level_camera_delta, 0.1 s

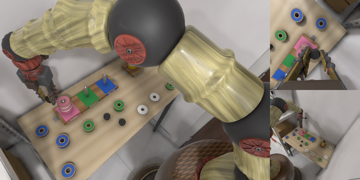R -281 651 375, 0 100 0, -100 0 8, 32. Base. Camera 793, 10 82 56, 99 -12 0

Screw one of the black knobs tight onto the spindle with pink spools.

R531497507499458500489 B500500500
